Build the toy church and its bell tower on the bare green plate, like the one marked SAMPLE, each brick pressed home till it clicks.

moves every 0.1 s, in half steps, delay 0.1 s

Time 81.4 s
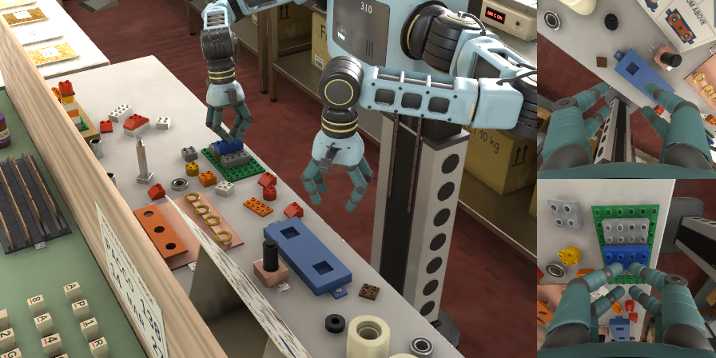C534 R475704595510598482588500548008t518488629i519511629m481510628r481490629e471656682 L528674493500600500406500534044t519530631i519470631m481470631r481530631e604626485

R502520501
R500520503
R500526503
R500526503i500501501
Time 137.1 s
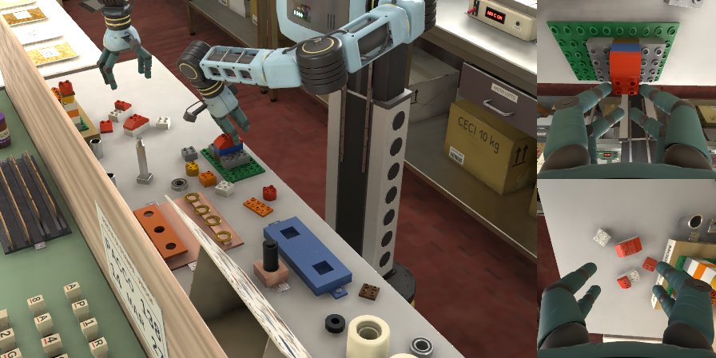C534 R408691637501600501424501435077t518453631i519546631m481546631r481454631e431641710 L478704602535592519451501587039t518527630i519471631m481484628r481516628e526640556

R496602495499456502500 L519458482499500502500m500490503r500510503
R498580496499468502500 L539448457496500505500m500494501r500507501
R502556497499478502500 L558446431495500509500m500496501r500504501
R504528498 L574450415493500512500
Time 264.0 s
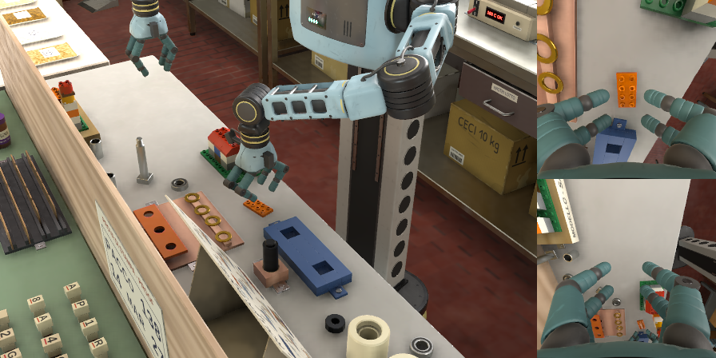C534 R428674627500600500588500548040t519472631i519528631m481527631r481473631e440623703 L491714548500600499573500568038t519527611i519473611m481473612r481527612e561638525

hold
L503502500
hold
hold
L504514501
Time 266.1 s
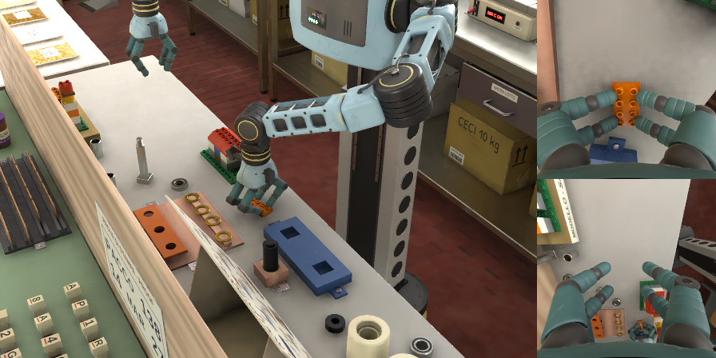C534 R428674627500600500588500548040t519472631i519528631m481527631r481473631e440623703 L491723548500600500572500569020t519518609i519482609m481482609r481518609e560642526

L503450500t500497498i500505498m500505498r500496498e499470494
L503420500500502500500
L502398501500504500500
L502384501500506500500
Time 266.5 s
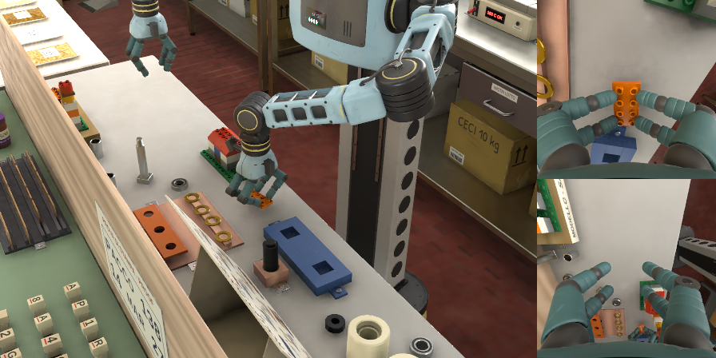C534 R428674627500600500588500548040t519472631i519528631m481527631r481473631e440623703 L491713548500600500573500569020t519518609i519482609m481482609r481518609e562636525

L500380503501508498500
L499380512501508498500
L493386525501508498500
L485400549500508500500
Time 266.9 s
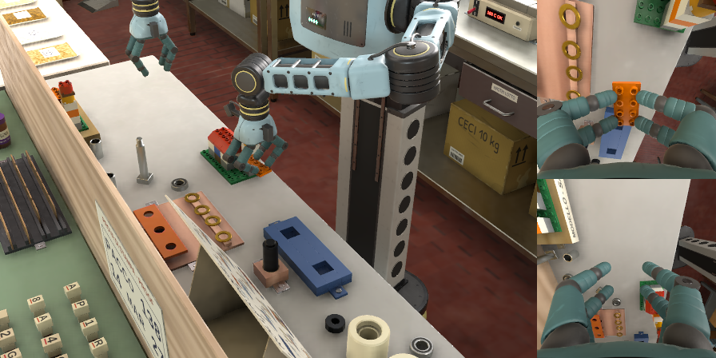C534 R428674627500600500588500548040t519472631i519528631m481527631r481473631e440623703 L491692549500600500576500565020t519518609i519482609m481482609r481518609e562627524

L477416571500508500500
L471442592500508497500
L467464604501508498500
L464486611500506500500
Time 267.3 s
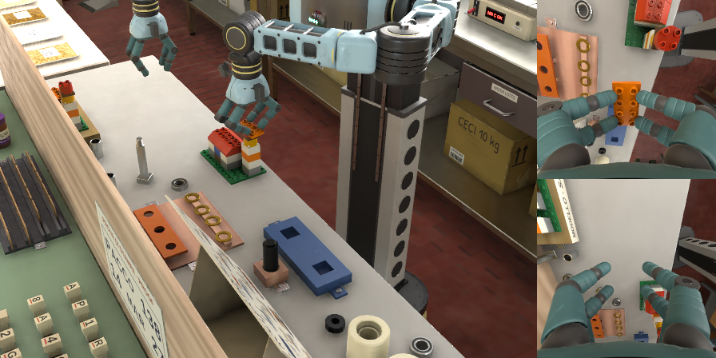C534 R428674627500600500588500548040t519472631i519528631m481527631r481473631e440623703 L486678562500600499579500561020t519518609i519482609m481482609r481518609e552621529

L464500611502506501500t500496498i500506496m500506496r500495497
L466520608502508501500
L470540601502508501500t500495497i500508495m500508495r500493496
L475566584502508501500e442526551
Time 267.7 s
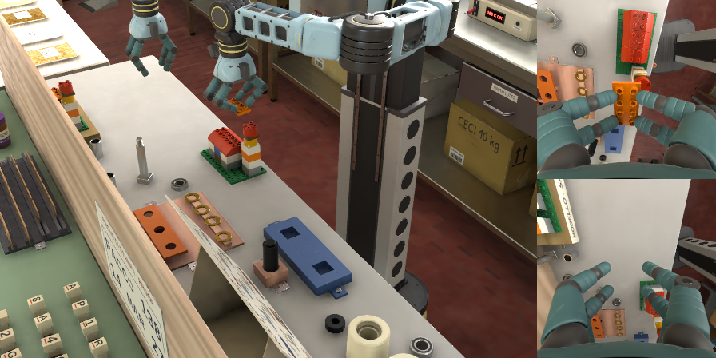C534 R428674628500600500588500548040t519472631i519528631m481527631r481473631e440623703 L479679583501600500582500558020t519518609i519482609m481482609r481518609e539622539

L482586565502508501500t500494497i500509494m500509495r500492496
L489596540500506503500
L497592520500506503500t500493496i500510493m500510494r500491495
L501576506i500511492m500511493r500490494
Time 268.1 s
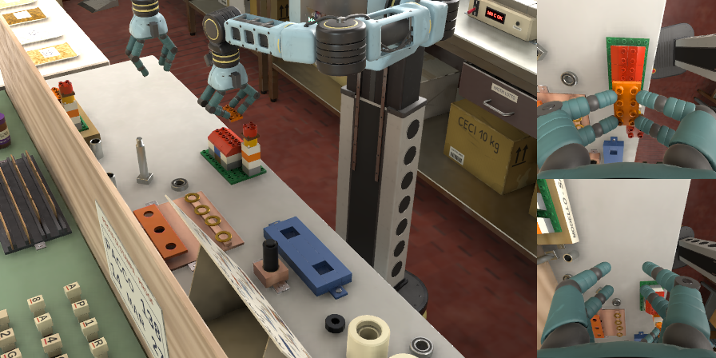C534 R428674628500600500588500548040t519472631i519528631m481527631r481473631e440623703 L475692593501600500584499554020t519518609i519482609m481482609r481518609e533627544

L503556500
L503532500502502501500t500492495i500512491m500512492r500489493
hold
hold
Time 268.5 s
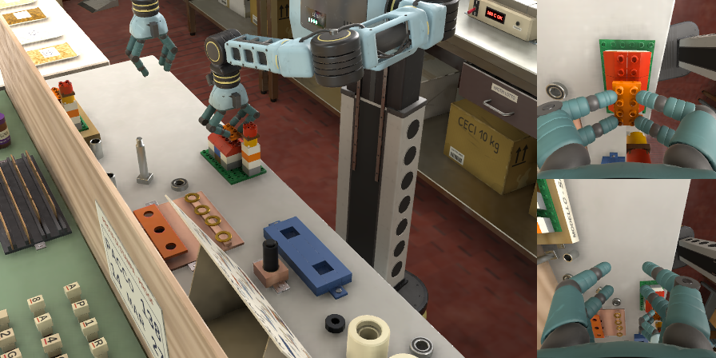C534 R428674627500600500588500548040t519472631i519528631m481527631r481473631e440623703 L475703594500600500585500552020t519518609i519482609m481482609r481518609e532633546

hold
hold
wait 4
L499502507
L496506515t500489492i500517487m500517487r500484489
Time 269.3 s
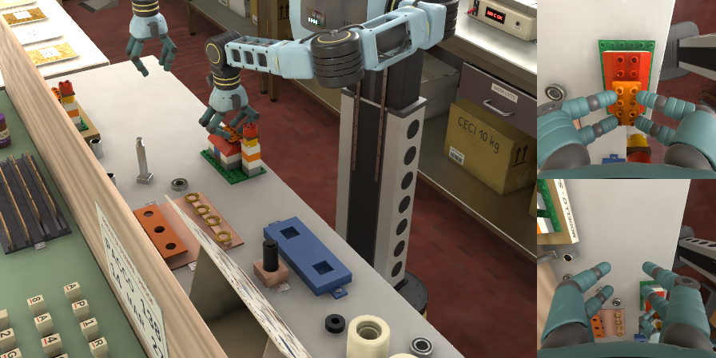C534 R428674627500600500588500548040t519472631i519528631m481527631r481473631e440623703 L475704594500600500585500552019t519518609i519482609m481482609r481518609e532633545

L495508516499498502500t500488491i500518485m500518486r500483488
L496508512m500519485r500482487
L498508506t500487491i500519484
L500506503t500487490i500520483m500520484r500481486
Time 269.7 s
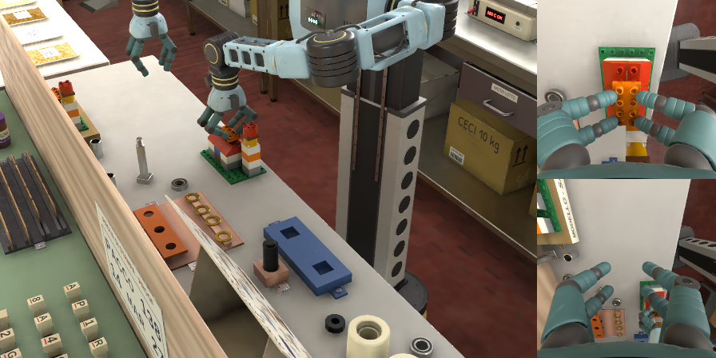C534 R428674628500600500588500548040t519472631i519528631m481527631r481473631e440623703 L473705597500600500585500553019t519518609i519482609m481482609r481518609e530634548

L502504501
L504504501t500486490i500520482m500520483r500480485
Lt500487490i500520483m500520483r500479483
L504504501
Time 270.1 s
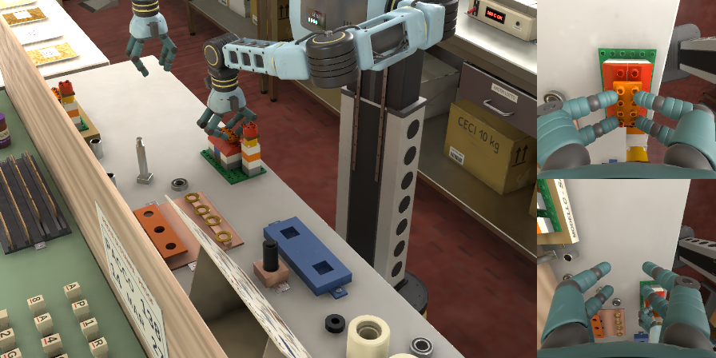C534 R428674627500600500588500548040t519472631i519528631m481527631r481473631e440623703 L473706597500600500585501553016t519515608i519483609m481483609r481518609e530634548

L503508500
L503514500
L503520500
L503524500
L503526500
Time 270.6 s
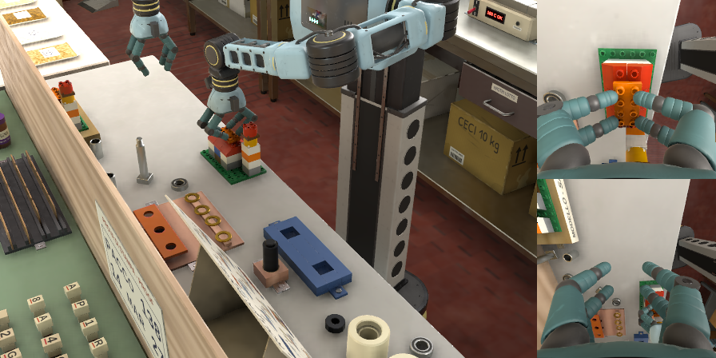C534 R428673628500600500588500548040t519472631i519528631m481527631r481473631e440623703 L473706597499600499585501553016t519515608i519483609m481483609r481518609e530635548

hold
hold
hold
L503512500t500490492r500479484
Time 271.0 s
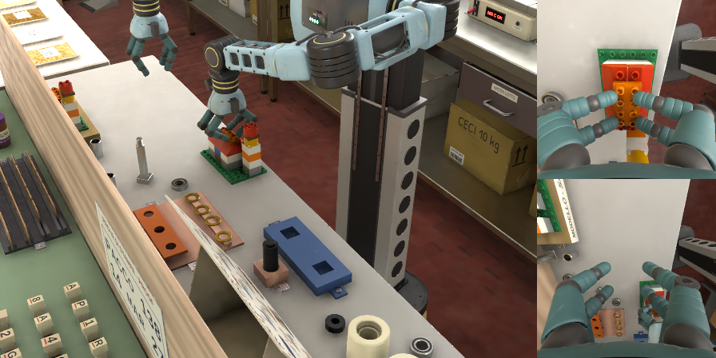C534 R428674628500600500588500548040t519472631i519528631m481527631r481473631e440623703 L473707597499600499585501553015t519514607i519483608m481483608r481518608e530635549

L503506500t500494495i500514489m500515489r500484489
L503502500t500504501i500502498m500502498r500497498
L503498500t500511504i500492502m500492502r500507502
Lt500513504i500490502m500490502r500508502
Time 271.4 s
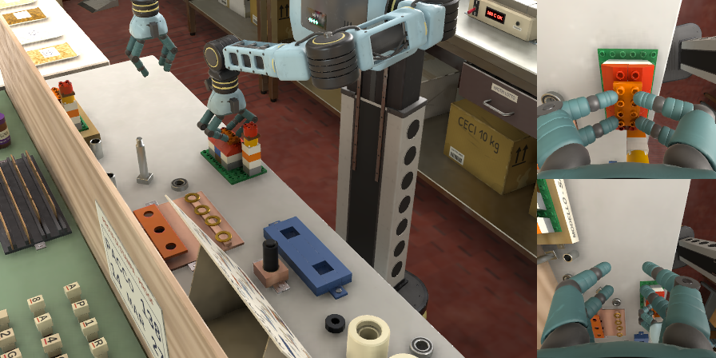C534 R428674627500600500588500548040t519472631i519528631m481527631r481473631e440623703 L473707597500600499585501553016t519515606i519483608m481483608r481519608e530635548

L504496501t500514505i500490503r500509503
L504496501t500512504i500495501m500495501r500507502
L506492499t500511504i500498501m500498501r500505502
L507476498t500520510i500492507m500491507r500514508
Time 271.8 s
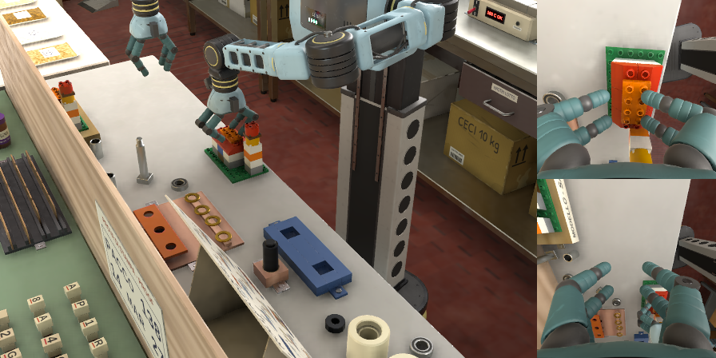C534 R428674628500600500588500548040t519472631i519528631m481527631r481473631e440623703 L473706597499600499585501553035t519525609i519474611m481474610r481526611e530634548

L508454493t499520510r500516509
L515426484t500509505r500508505
L524408473t500500499m500497502r500501501
L539406457t500497498r500498499
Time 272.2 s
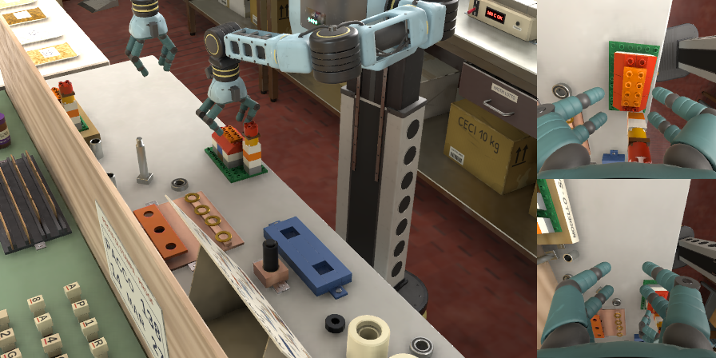C534 R428674628500600500588500548040t519472631i519528631m481527631r481473631e440623703 L475695594499600500585501553055t518537619i519466617m481466617r481536618e533629544

L551412441
L561426428t500499499
L566440422
L566454422
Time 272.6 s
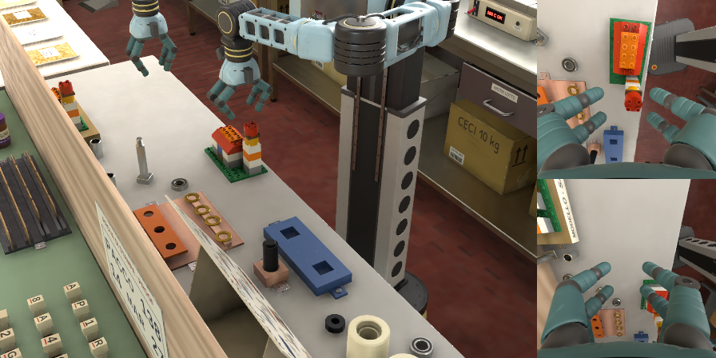C534 R428674627500600500588500548040t519472631i519528631m481527631r481473631e440623703 L485681583499600500585501553052t518534617i519466617m481466617r481535618e545622534

L562464427
L551474441
L539482457500500497500
L524490476
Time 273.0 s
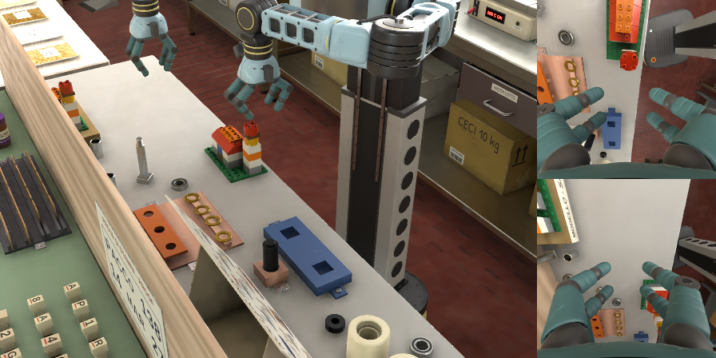C534 R428674627500600500588500548040t519472631i519528631m481527631r481473631e440623703 L493676572499600500585501553052t518534617i519466617m481466617r481535618e555620528

hold
L504498498
hold
hold
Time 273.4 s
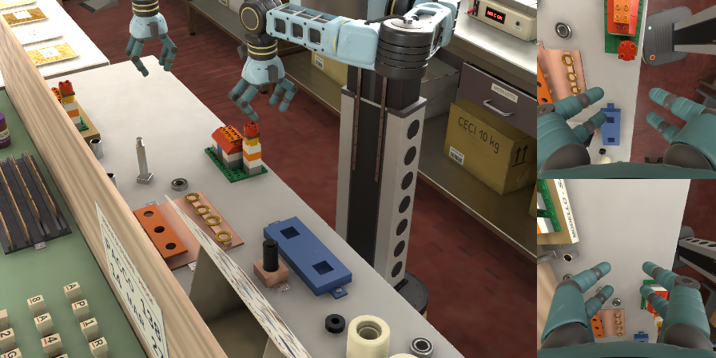C534 R428674627500600500588500548040t519472631i519528631m481527631r481473631e440623703 L495675570500600500585500553052t518534617i519466617m481466617r481535618e558620526

hold
hold
hold
hold
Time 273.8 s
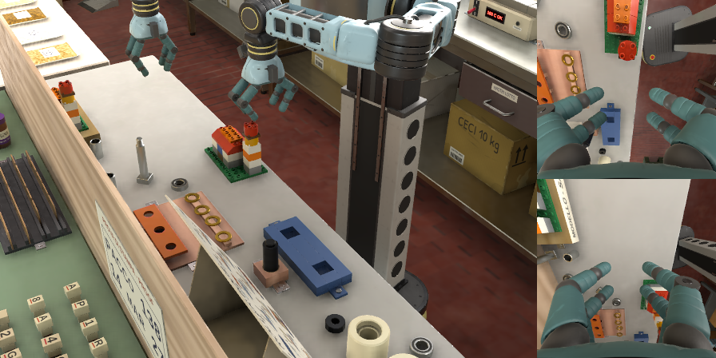C534 R428674627500600500588500548040t519472631i519528631m481527631r481473631e440623703 L495675570500600500585500553052t518534617i519466617m481466617r481535618e558620526

hold
hold
hold
hold
